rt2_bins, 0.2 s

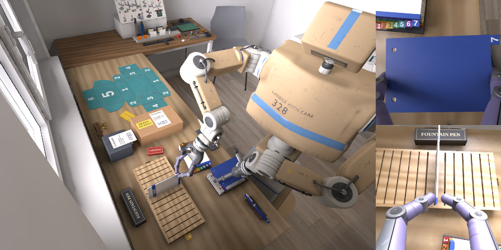R 501 -221 110, 55 -14 -82, -25 -97 -1, 8, tips 0 -13 146, 0 12 146. L 311 -85 56, -10 -41 -91, -97 25 0, 126, tips 0 80 142, 0 -80 142. Base. Camera 861 110 914, -52 -45 -72, -70 71 7

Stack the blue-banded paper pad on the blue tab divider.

0 128 128 128 128 128 128 251 128 133 128 128 124 128 132 126 124 128 128 128 0 128 128 128 128 128 128 128 128 128
